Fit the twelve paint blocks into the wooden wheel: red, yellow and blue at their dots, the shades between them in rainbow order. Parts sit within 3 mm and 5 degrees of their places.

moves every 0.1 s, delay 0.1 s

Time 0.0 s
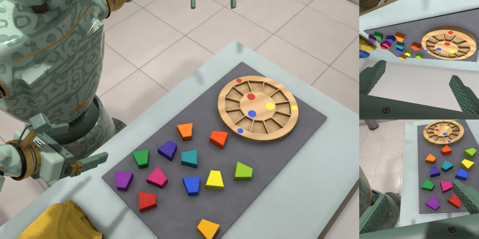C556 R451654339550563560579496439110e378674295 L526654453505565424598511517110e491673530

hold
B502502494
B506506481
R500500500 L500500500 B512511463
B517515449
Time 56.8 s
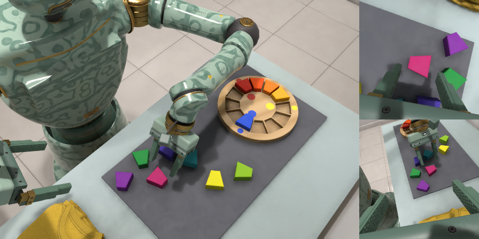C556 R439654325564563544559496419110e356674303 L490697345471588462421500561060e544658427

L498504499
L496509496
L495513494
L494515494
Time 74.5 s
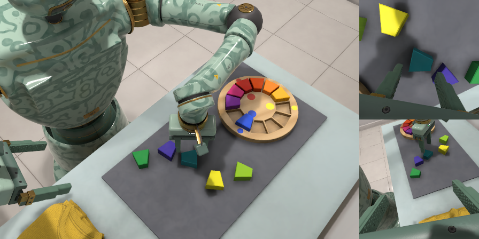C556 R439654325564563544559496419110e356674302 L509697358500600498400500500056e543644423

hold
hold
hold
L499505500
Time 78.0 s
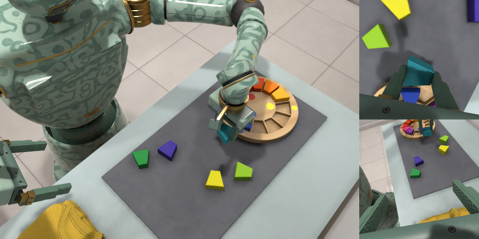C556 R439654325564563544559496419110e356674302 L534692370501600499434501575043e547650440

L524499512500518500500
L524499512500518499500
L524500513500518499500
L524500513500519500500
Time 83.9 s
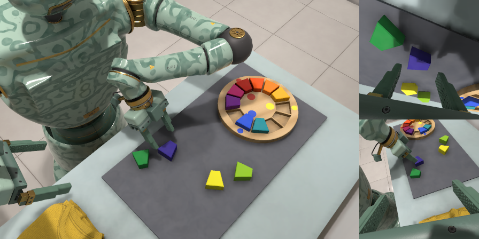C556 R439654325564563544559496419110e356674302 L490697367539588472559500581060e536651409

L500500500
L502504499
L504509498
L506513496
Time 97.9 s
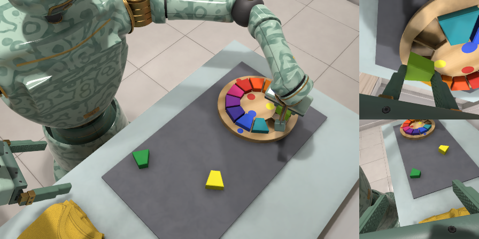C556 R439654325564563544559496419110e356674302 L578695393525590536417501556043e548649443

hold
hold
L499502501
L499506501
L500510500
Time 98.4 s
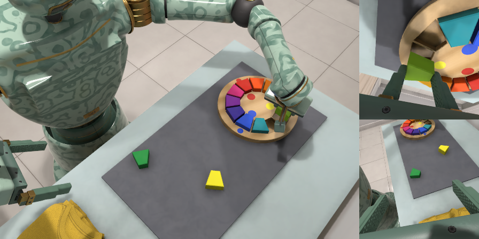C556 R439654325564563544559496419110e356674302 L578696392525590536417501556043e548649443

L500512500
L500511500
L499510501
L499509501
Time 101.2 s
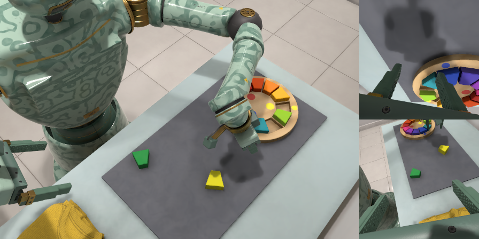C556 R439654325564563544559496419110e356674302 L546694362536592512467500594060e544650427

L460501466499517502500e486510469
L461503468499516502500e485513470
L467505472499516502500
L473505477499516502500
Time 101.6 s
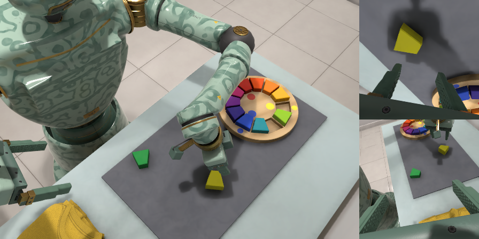C556 R439654325564563544559496419110e356674302 L529695348536593503492500600060e538653413

L483503485499513501500
L491501493500508501500
L496500498500504501500
L499500500
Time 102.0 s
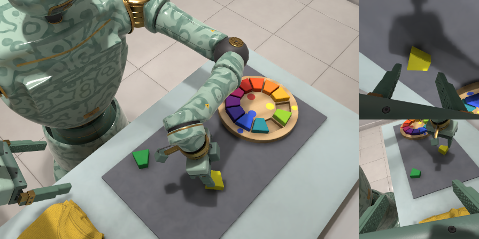C556 R439654325564563544559496419110e356674302 L522697342534594497508500600060e534658408

hold
hold
L502504501
L504509500
L505514500
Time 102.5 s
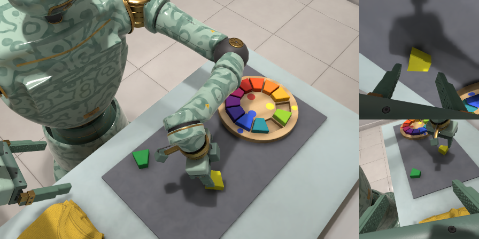C556 R438654325564563544559496419110e356674302 L522698342534594496509501600060e534659408

L506516500
L506514500
L504512500
L502508500
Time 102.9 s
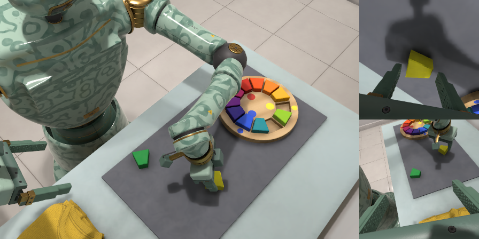C556 R439654325564563544559496419110e356674302 L525704341533594497509500600060e534664409

L501504500
hold
hold
L500499501500500500475
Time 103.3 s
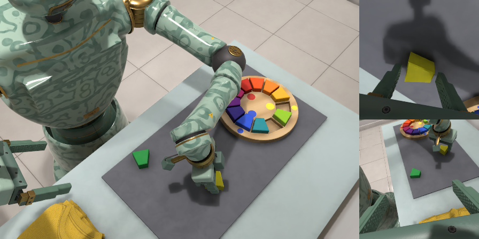C556 R439654325564563544559496419110e356674302 L526707341534594497509500600060e534666409

hold
hold
hold
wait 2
L499495500500499499500
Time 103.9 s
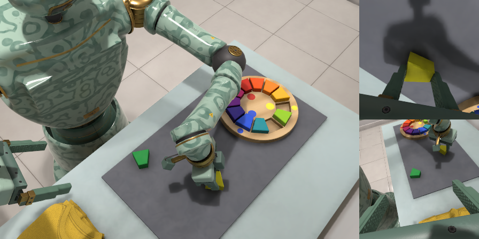C556 R439654325564563544559496419110e356674302 L526707341534594497509500600043e534666409

L500489501500497499500
L502478504500491500500
L506470508500485501500
L512468515500483500500e506469506
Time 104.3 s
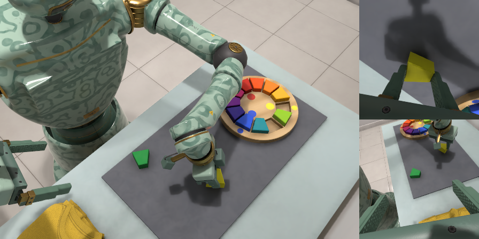C556 R439654325564563544559496419110e356674302 L526702342534594499502500600043e535661409

L518473521500482500500
L523484525500481500500
L526494528500481500500
L526498529500482500500
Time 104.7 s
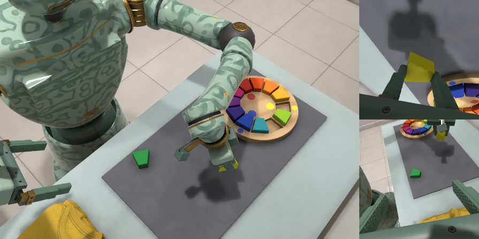C556 R439654325564563544559496419110e356674303 L534691350533594507475501597043e538649414

L526499529501482500500
L526499529501482500500
L526499529500482500500
L526499528500482500500
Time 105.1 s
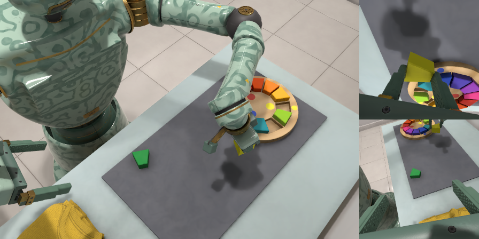C556 R439654325564563544559496419110e356674303 L545691363529594516449501586043e543645424

L525499528500482500500e506499521
L525499528500482500500
L525499529500482500500
L525499529500482499500
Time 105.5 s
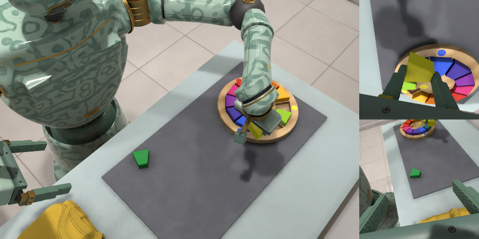C556 R439654325564563544559496419110e356674303 L557691375523594523428501569043e546644434

L525499528500482500500
L525499527500483500500
L525499528501483500500
L525499528501482500500
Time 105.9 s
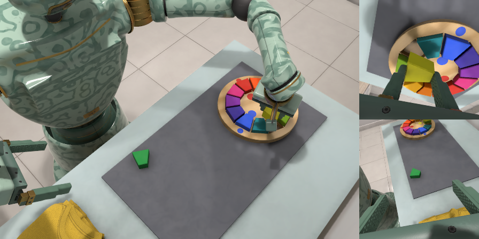C556 R439654325564563544559496419110e356674303 L568691387516595528412501547043e547643443

L524500526500482499500
L521503523500482499500
L516505519500483500500
L510508512500487500500
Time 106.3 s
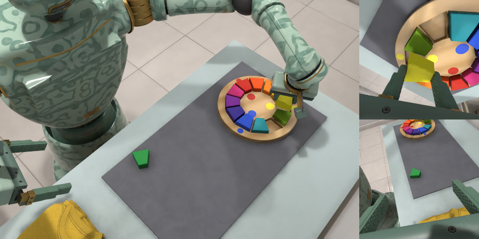C556 R439654325564563544559496419110e356674303 L579691399507594532402501521043e548642448

L505509506500492499500
L501507502500496499500
L499503501
L499501500
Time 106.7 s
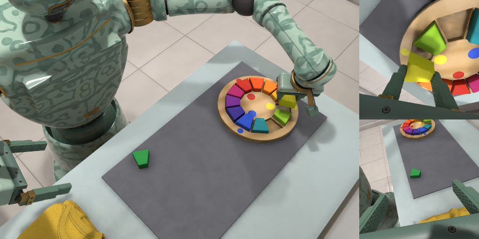C556 R439654325564563544559496419110e356674303 L582695402503594533400501507043e548644449

hold
hold
hold
L500503501
L499507501
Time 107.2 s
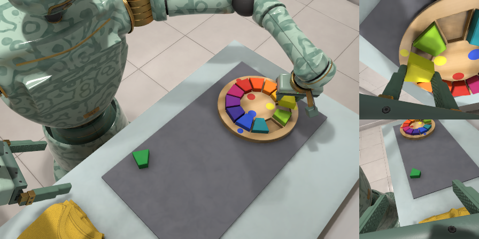C556 R439654325564563544559496419110e356674303 L582696402503594533400501507043e548644449

L499509500
L500511500
L500512500
L500511501
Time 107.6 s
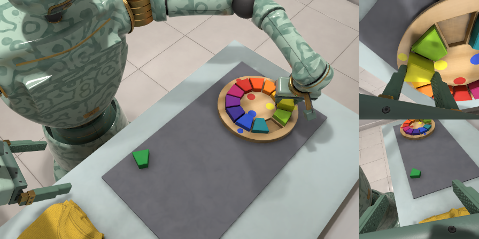C556 R439654325564563544559496419110e356674303 L582700402503594533400501507043e548646449

L499509501
L500509501
L500505500
hold
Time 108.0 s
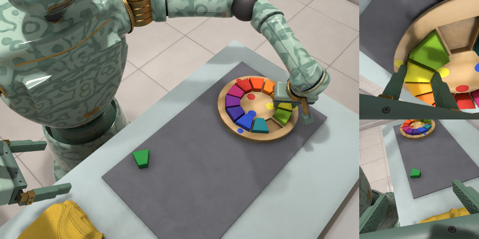C556 R439654325564563544559496419110e356674303 L582704402503594533400501507043e548649449

hold
hold
L500501500500500500517
hold
hold
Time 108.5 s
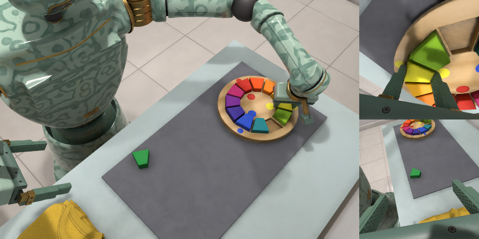C556 R439654325564563544559496419110e356674303 L582704402503594533400501507054e548649449

hold
hold
hold
L499495500499500500500
L499489500499501500500
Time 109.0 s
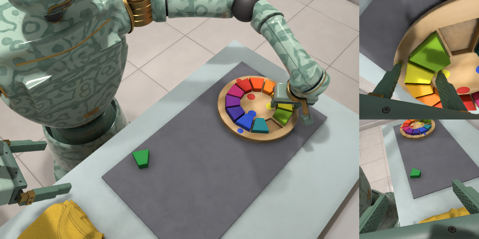C556 R439654325564563544559496419110e356674303 L582705402503594533400501507060e548649449

L497480499497506501500
L494474496494510501500
L484478492492513501500
L473487487491514502500
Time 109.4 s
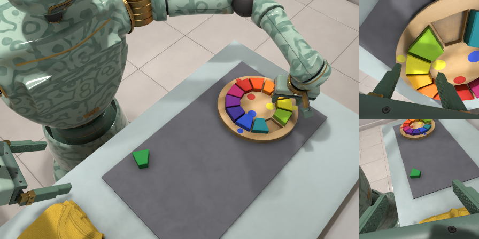C556 R439654325564563544559496419110e356674303 L580697401505596528401501515060e548646452

L463495482492514503500
L456499480492514503500
L452500479492515504500
L451500479492515505500
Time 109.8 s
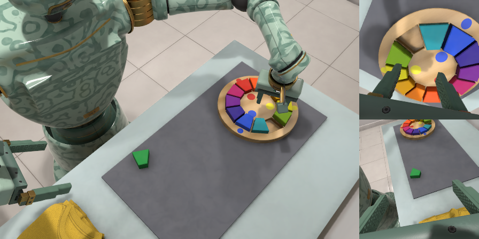C556 R439654325564563544559496419110e356674303 L565694394507599514407501536060e548646457

L451500478492515505500
L450500478492514505500
L450500478492514506500
L450500478493515507500
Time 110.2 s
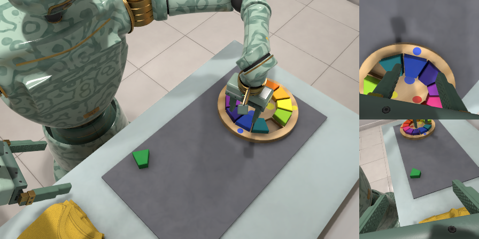C556 R439654325564563544559496419110e356674303 L544694384503600501417502556060e548647455

L450500479493515507500
L449500479493515507500
L449500479494515507500
L449500479494515508500
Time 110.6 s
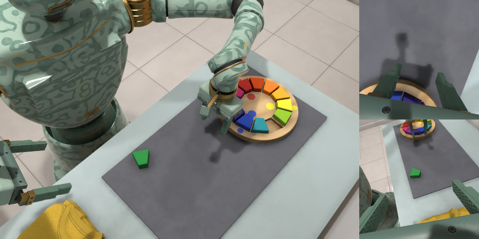C556 R439654325564563544559496419110e356674302 L523694375493599491432501573060e548650448

L449500479495515509500e496514470
L449500479495515509500
L450502480495514508500
L451504481496514509500
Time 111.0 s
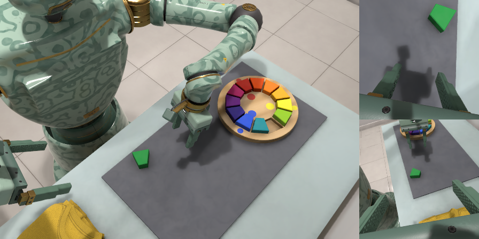C556 R439654325564563544559496419110e356674302 L501694366479597487450501587060e546654435

L456505484496515509500
L465507487496514509500
L477505492497510507500
L488503496499507505500
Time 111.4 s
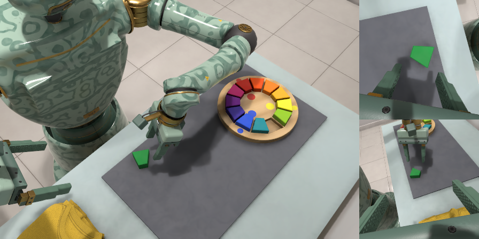C556 R439654325564563544559496419110e356674302 L482696358464593488470501595060e542661423

L495501499
hold
L500499500499500500500
hold
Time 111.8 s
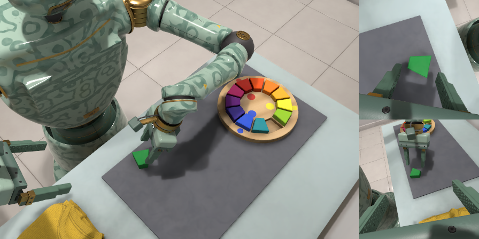C556 R439654325564563544559496419110e356674302 L479697357459591490476500597060e541664421

L499500500
L498504500
L496509500
L494514499
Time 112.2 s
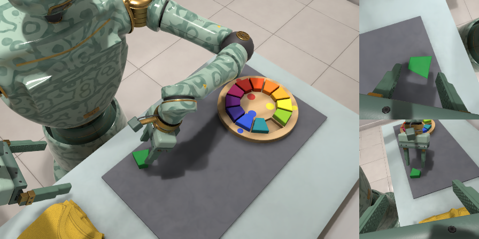C556 R439654325564563544559496419110e356674302 L479698357459591489476501597060e541665421

L492516499
L493514499
L494512499
L496507499
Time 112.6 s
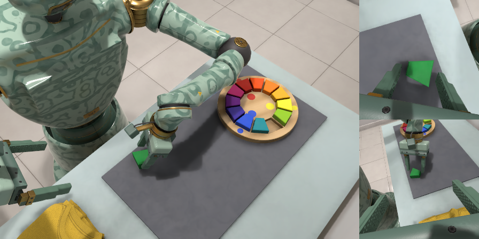C556 R439654325564563544559496419110e356674302 L476704357459591489476501597060e539669420

L498503500
L499501501
hold
hold
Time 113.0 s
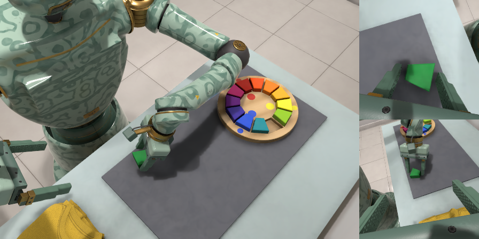C556 R439654325564563544559496419110e356674302 L475707356460591489476501597060e539671420

L500499500500500500475
hold
hold
hold
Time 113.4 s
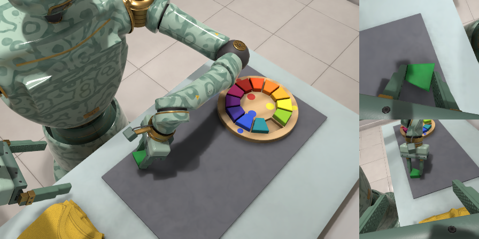C556 R439654325564563544559496419110e356674302 L475707356460591489476501597043e539670420

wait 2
L500495500500499500500
L500489500500496500500
L502478501500491500500
L505469501500486500500
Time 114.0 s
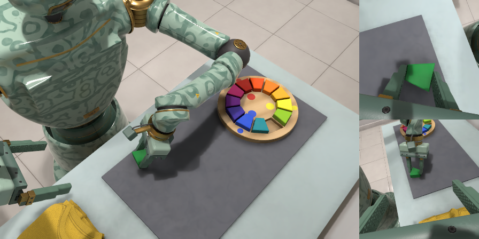C556 R439654325564563544559496419110e356674302 L475705356460591488473501596043e539669419

L509468502500482500500
L513473503500481500500
L517484503501482500500
L519494504501482500500
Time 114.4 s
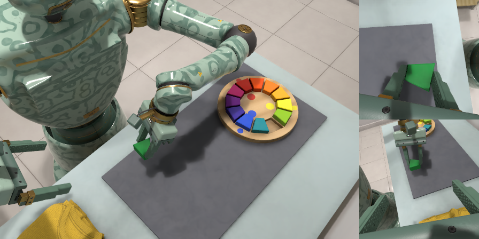C556 R439654325564563544559496419110e356674302 L479692357464591478450501587043e543659423

L520498504500481500500
L520499505500482500500
L520500505500482500500
L520500505500481499500
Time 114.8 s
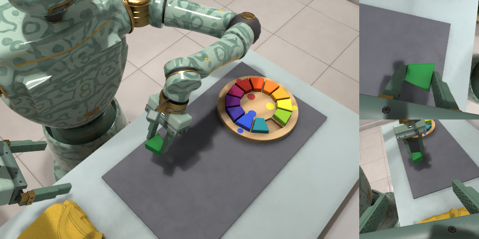C556 R439654325564563544559496419110e356674302 L488690358471591469428500569043e545656432

L519499505500482499500e504499516
L520499505500482500500
L520500505500481500500
L520499505500481500500
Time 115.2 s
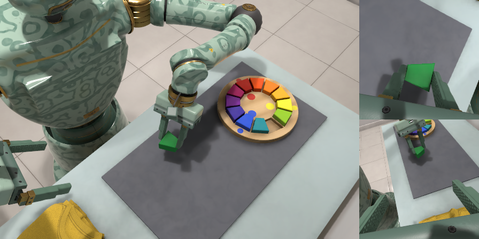C556 R439654325564563544559496419110e356674302 L497690360481591462411501546043e547655439

L520499505500482500500
L521500506500482499500
L521500506500482499500
L520499506500481500500
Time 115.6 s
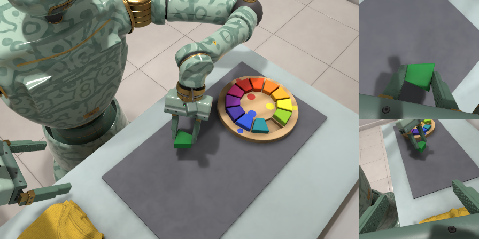C556 R439654325564563544559496419110e356674302 L506690363492591458402501519043e548653445

L520499506500481500500
L520499506500482500500
L520499506500482500500
L521500506500482499500
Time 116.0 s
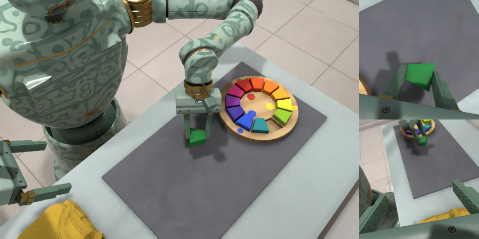C556 R439654325564563544559496419110e356674302 L515690365504591458400500491043e548651450

L521500506500481499500
L520499507500481500500
L520499507500482500500
L520499507500482500500
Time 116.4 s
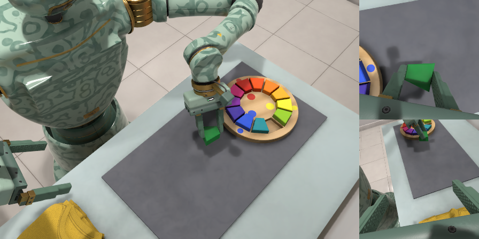C556 R439654325564563544559496419110e356674302 L524690368516590460407500463043e548649453

L520499507500481500500
L520499507500481500500
L520499507500481499500
L520500508500482499500
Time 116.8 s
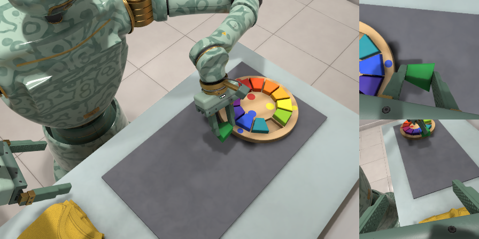C556 R439654325564563544559496419110e356674302 L533690371526590466421500438043e548648455

L520499508500482500500
L520499508500481500500
L519499507500481500500
L519499507501482500500
